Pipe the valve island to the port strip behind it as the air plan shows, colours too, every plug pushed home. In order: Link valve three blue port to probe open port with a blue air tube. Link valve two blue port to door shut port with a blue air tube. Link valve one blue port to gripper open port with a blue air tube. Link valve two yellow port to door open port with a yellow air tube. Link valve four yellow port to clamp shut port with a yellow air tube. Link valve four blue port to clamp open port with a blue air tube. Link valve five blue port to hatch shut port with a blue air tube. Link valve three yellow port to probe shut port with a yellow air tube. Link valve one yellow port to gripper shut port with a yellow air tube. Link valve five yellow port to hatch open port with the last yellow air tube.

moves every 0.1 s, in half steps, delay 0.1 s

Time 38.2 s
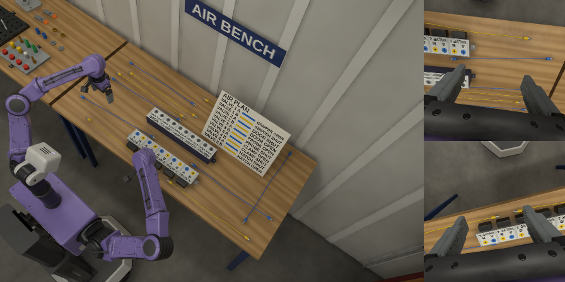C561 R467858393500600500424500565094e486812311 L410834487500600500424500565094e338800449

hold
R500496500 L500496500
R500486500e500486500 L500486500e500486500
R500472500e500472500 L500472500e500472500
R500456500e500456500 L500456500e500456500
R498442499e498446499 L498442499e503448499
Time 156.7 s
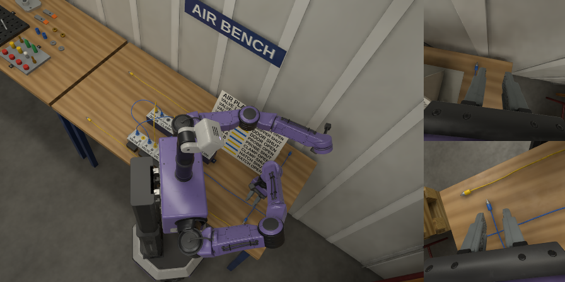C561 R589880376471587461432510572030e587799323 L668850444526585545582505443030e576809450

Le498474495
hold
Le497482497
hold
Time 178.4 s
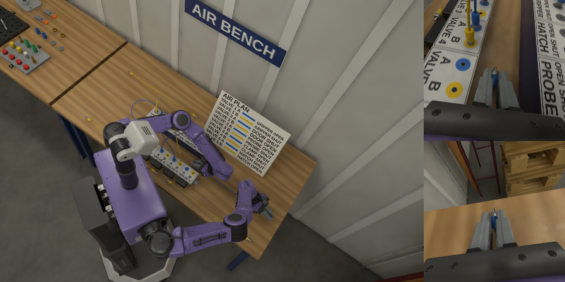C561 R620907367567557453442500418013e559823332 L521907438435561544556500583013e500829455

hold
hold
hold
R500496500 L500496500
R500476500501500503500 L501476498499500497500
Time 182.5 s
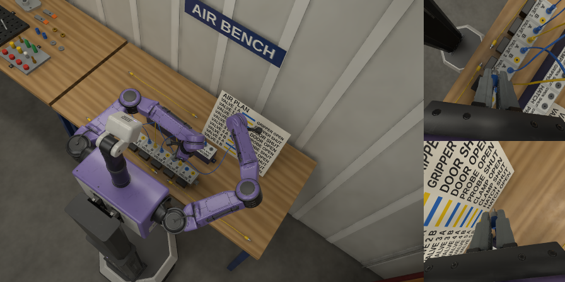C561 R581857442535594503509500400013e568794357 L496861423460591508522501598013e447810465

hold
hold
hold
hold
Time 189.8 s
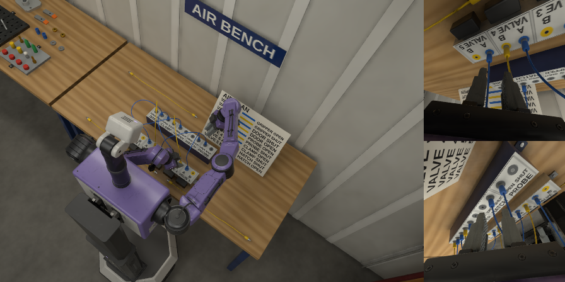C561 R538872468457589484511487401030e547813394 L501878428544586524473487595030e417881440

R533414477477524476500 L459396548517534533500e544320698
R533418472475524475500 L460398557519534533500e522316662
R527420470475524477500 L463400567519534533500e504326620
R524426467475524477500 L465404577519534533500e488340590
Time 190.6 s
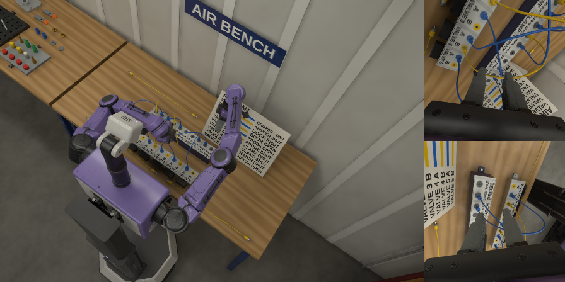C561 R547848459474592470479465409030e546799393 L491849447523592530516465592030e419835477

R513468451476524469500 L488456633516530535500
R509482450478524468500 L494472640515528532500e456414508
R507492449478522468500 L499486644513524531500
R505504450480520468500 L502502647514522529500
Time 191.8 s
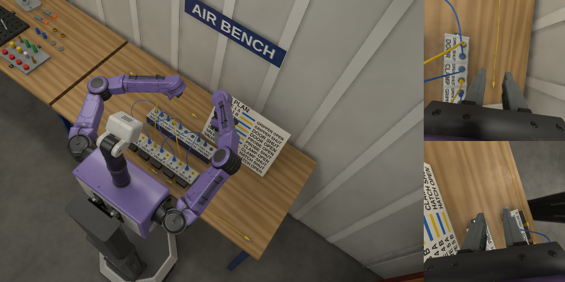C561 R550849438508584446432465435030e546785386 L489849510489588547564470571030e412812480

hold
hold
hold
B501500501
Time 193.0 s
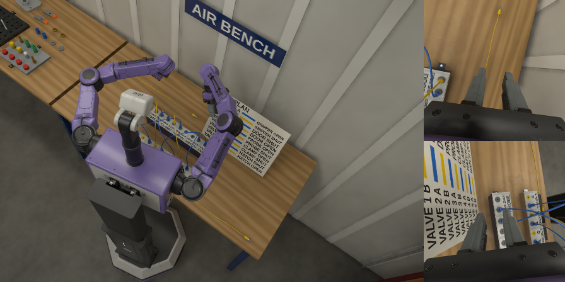C561 R542850484521584449449465422030e550785426 L466850541478587544547470583030e399812492

B556503566
B548503558
B537502546
L500496494 B525501530
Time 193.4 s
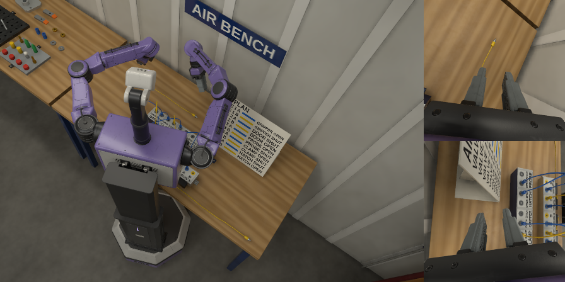C561 R528850520530583453464465414030e546785466 L443850562471587539531470590030e386812501

R502496490 L502494490 B512500512
L508492490
R506498490
hold
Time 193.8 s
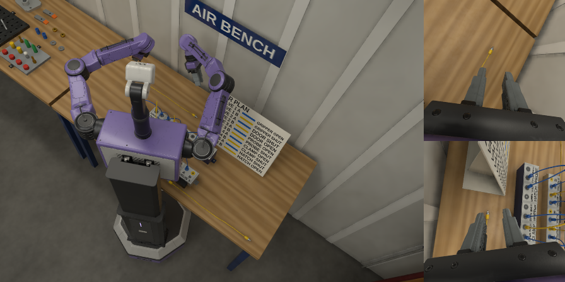C561 R525850526531583455467465412030e544785477 L439849565470587538528470591030e382812504

hold
L496504505
hold
hold
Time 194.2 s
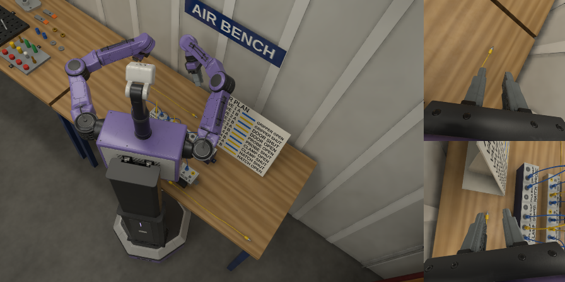C561 R524850526531583455467465412030e544785477 L439850565469587538528470591030e383812504

hold
hold
hold
R499500502
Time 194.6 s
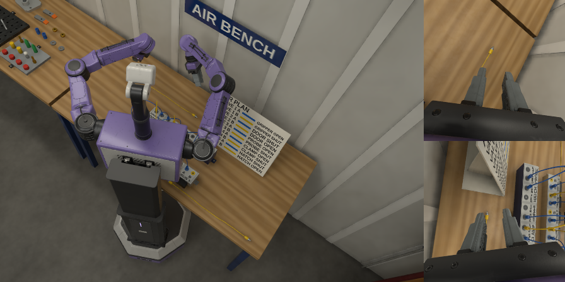C561 R525850525531584455467465412030e544785477 L439849564469587538528470591030e382812504

hold
R501502498 L500500500
R499518493503504493500 L491512512500502511500
R495540485506508481500 L478528528498504521500
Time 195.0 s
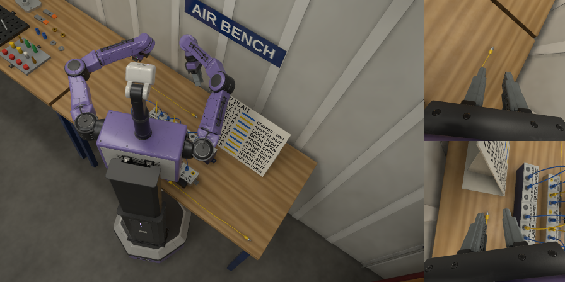C561 R524850525531584455467465412030e544785477 L439849564469587538528470591030e382812504

R492568477507512471500 L466556547498506532500
R488588470508514462500 L457578558496508537500
R487600467507514460500e463530522 L456600562496510542500
R490604466507514455500e454540525 L457612560496512542500
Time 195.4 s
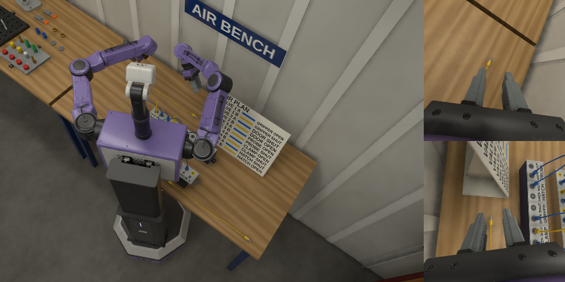C561 R523861521542579456456475414030e541787478 L433859572456581538535477591030e386813505

R491602473505512455500e439552529 L460616557496514543500
R493600480503510454534e424564530 L463616556494514543534
R493604491503510456500e419586530 L469614552493514540500
R494608498502508462500 L473614547495512535500
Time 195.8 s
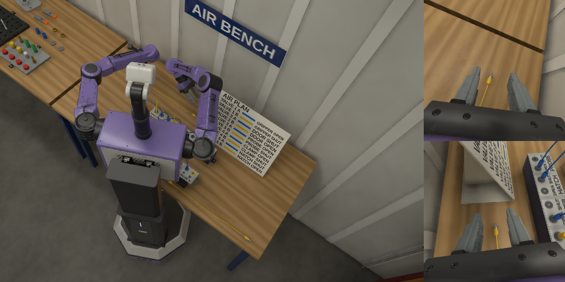C561 R522878517558567454445490417056e532795483 L426877582440570538546490589061e395821507

R496602500502506473500 L483604532497510525500
R497590501500502483500 L491592518498506516500
R500572500 L498572506
R500556500 L500556500
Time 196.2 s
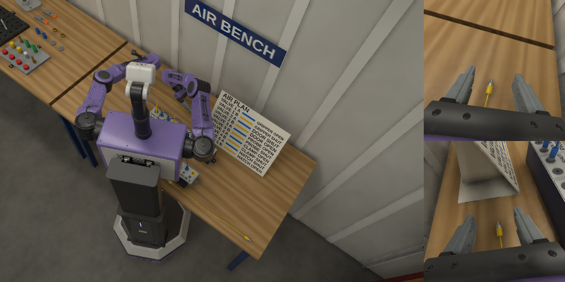C561 R521894517566557452442499419064e521810486 L423894587432562539550500586064e407832506

R500534500 L500534500
R500518500502500501500 L500518500
hold
hold
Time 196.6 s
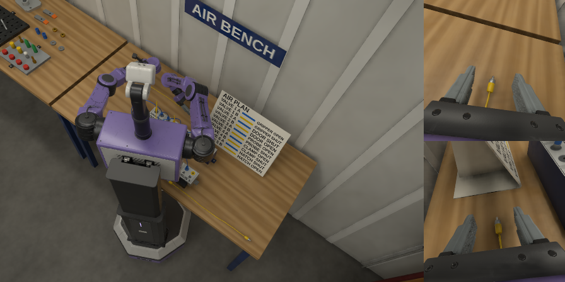C561 R521900517567557452442500419064e519817486 L423900587432562540551500586064e410837505

hold
hold
R501518496500500500466 L497518501502502505466
R504536495 L497536501503502508500
R505550493 L497550501505500509500
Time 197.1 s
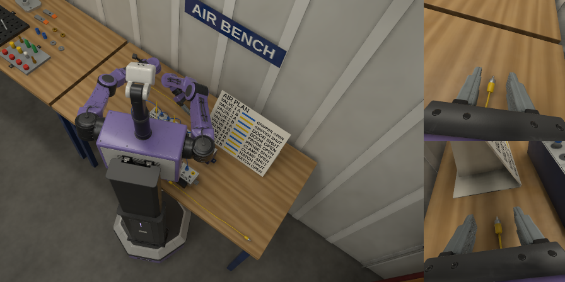C561 R521901517566557452442500419049e519817486 L423901587432561540551500586030e411837504

R503550497 L499550502504500506500
R503546497 L499544502
R501538498 L500538500
R501526498 L500524500
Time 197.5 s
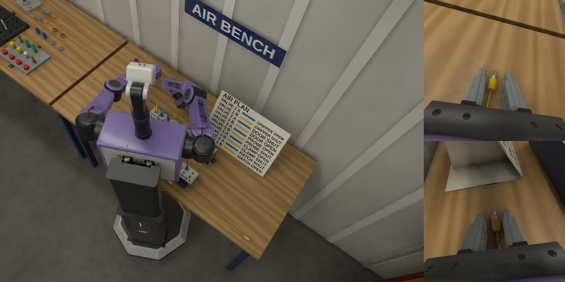C561 R522910516567557452442500419030e517826486 L423910587430558541551500586030e419844501

Re503516499
hold
R500502500500498500470 L500502500500500500470
hold
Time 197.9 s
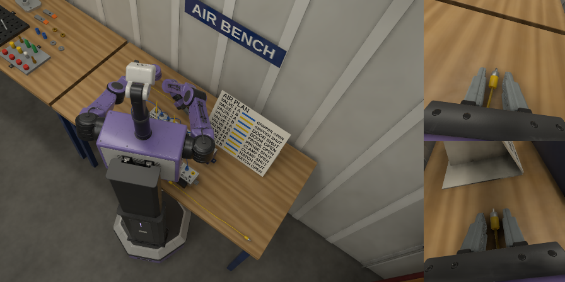C561 R522911516567557452442500419029e517827485 L423911587430557542551500586030e420845500

hold
hold
hold
hold
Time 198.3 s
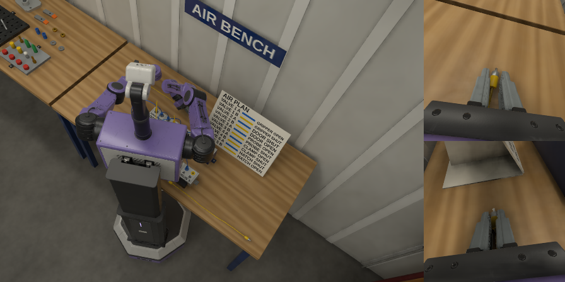C561 R522911516567557453442500418013e517827485 L423911587430558542551500586013e421845500

R500500500
R500490500 L500492500
R500480500 L500482500
R500470500 L500472500
R500470500 L498468499
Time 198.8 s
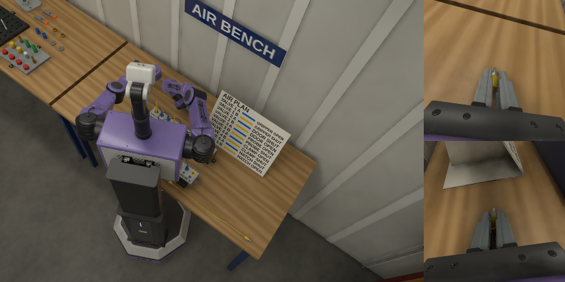C561 R522910516567557453442500418013e518825486 L423910587430558542551500586013e418843501

R500478500 L498476499
hold
R500496500
hold
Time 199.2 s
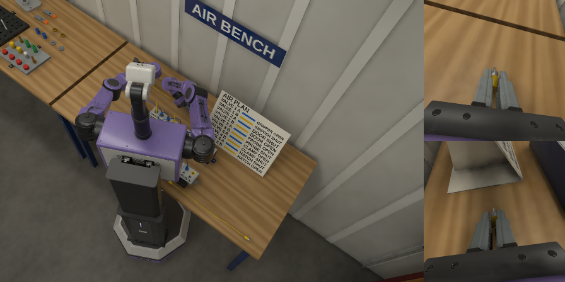C561 R522907516567557453442500418013e518822486 L423906587430558542551500586013e416842502

hold
hold
R498476499500500504500 L501476496501498498500
R499454504501498509500 L505452493502496494500
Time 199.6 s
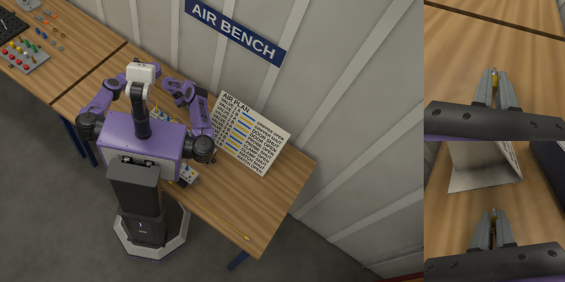C561 R522906516567557453442500418013e518822486 L423906587430558542551500586013e416841502

R497426507503492519500e548414500 L509422482501492486500
R498412510505488526500 L514404469503486475500
R497404514507484531500 L520394456503480467500
R498402516506482533500 L524390445505476461500
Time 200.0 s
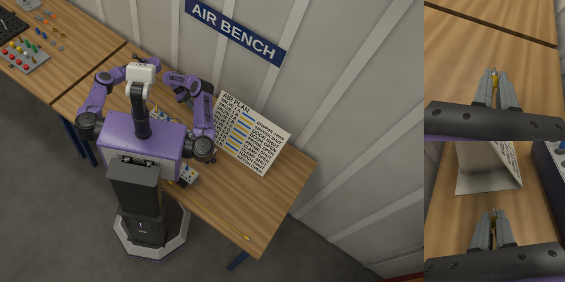C561 R521895518563565457447496416013e524811486 L425894585433563540547494588013e407834505

R500404517506482533500 L527390438504474458500e422438501
R501404520505484530500 L527390433504474458500
R503406520505484526500 L530390430504474458500
R504406521506484524500e553446469 L531390428504474458500
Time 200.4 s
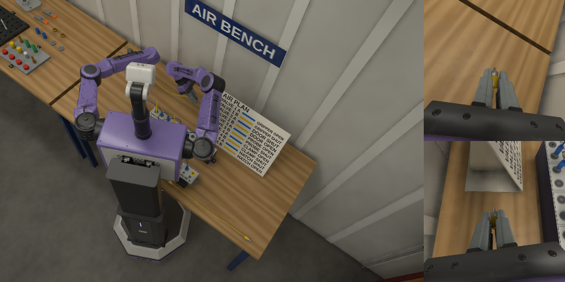C561 R521879521554577466457490410013e535795483 L429877575445576533532482593013e394823506

R507406520506484524500e554452468 L533390423504474458500
R510404519506484524500e554456468 L534392421502476458500
R513404520504484523500e548460465 L536392415502476458500
R513404520504484523500 L537394413503476460500
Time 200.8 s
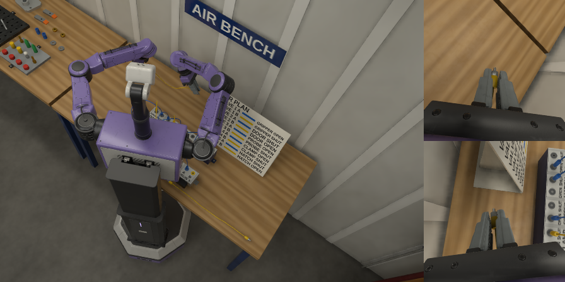C561 R522864524545585473467488406013e544787477 L434859562460587529514474596013e385815505

R517406522504484523500 L536398409503476460500
R520406521506484524500 L538402405502476462500
R528408522506484524500 L536408398502478462500
R532408521505484526500e547486467 L537416392503480467500e475476486
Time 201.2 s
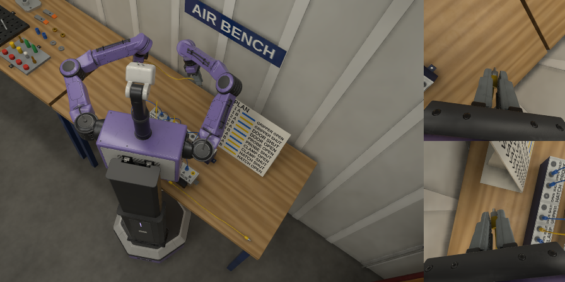C561 R526846528534592480479487403013e552780470 L441840545479594527493471595013e377810502

R541416521505486526500 L535432389503484471500e475474486
R545428518505486526500 L532450392501486477500e483476489
R546446514504488521500 L527470405500490483500e488480491
R541460512504490517500 L522486423498492488500e493488495
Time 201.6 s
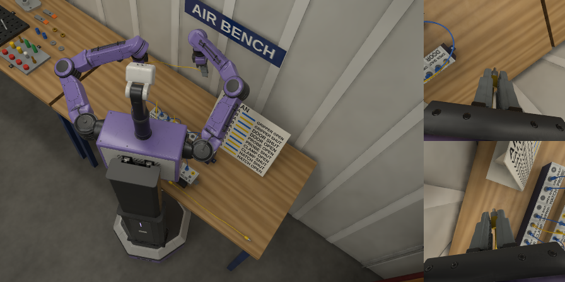C561 R532835531523596484487487402013e558779467 L446831530489595528482471594013e374807500

R527478507502494512500 L514494449499496493500e497490497
R513488505
L502500490
hold
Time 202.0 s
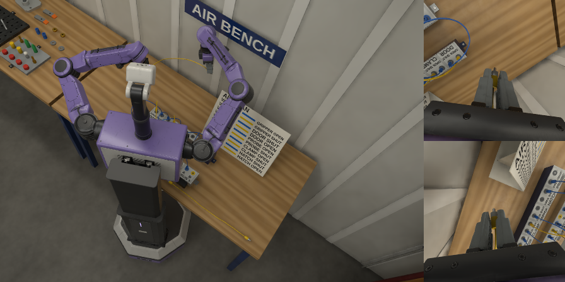C561 R536831532517598486492488401013e563780464 L448830522492596527478472593013e373805499

hold
hold
R501500498 B497500499
B489500497
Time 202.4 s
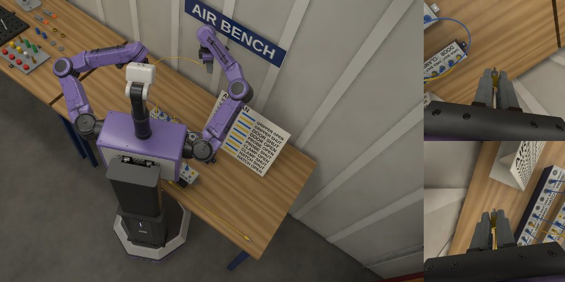C561 R536831532517598486492487401013e563780464 L448830522493596527478472593013e373805499

B476500493
B464500488
B453501483
B444501481
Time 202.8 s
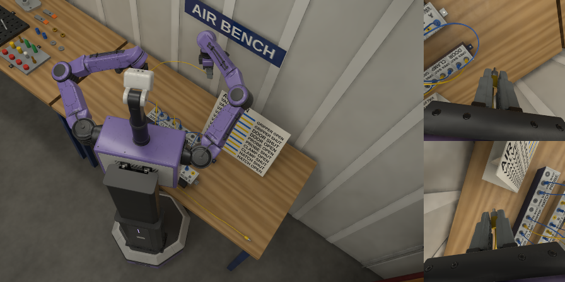C561 R536831521517597485490487401013e562780454 L448831512493596527480473594013e373805492

B437501480
B433501480
R498500499 B432502479
L500500500 B434502480
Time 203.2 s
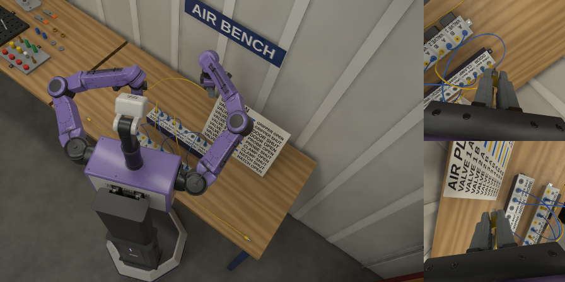C561 R538831490516598485484487402013e560780424 L450830486495596528485472595013e373805472

L500500500 B438501483
B445501486
B453501487
B464501489
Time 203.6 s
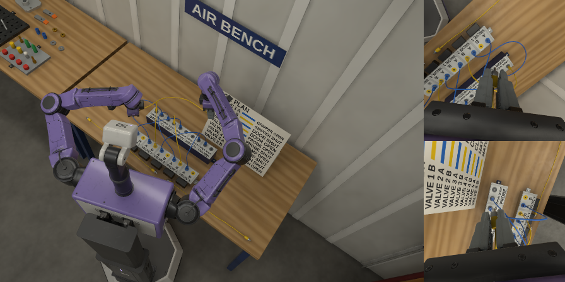C561 R537830458515598484479488403013e555780388 L449830460496596528491472595013e372805448

B476500494
B489500498
hold
hold
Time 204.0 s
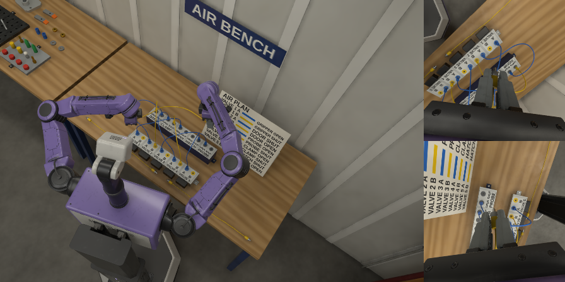C561 R537830451515598484478488403013e553780381 L448830454497596528492472596013e371805443

hold
hold
R498496495
hold
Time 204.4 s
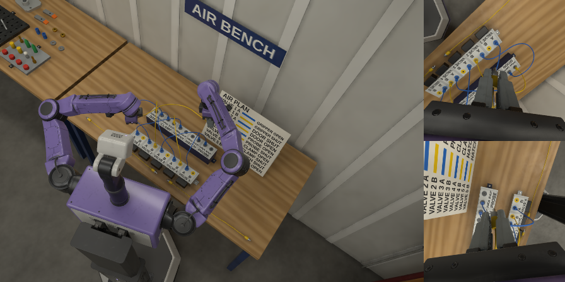C561 R537831452515598484478487403013e553780381 L448831455497596528492472596013e371805443

hold
hold
hold
hold
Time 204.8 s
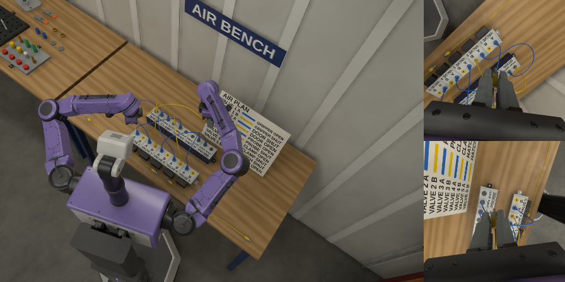C561 R537831452515598484478487403013e553780381 L448831455497596528492472596013e371805443

hold
R511498489497502507500 L501484486497504497500
R524500484496504516500 L501470475494510493500
R542516482494506526500 L505454461490514492500
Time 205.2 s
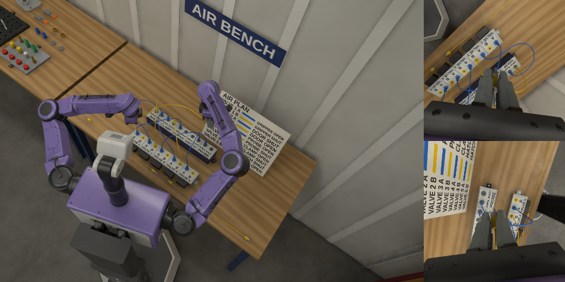C561 R537831452513598483477486404013e553780381 L448829454498596527492473596013e371805443

R553540487496504533500 L507448451490514492500e496476494
R556572499500500539500 L514462449492506488500e501488498
R555596513505496541500 L520488456493496480500e499514502
R548608521510492540500 L530526467494484472500
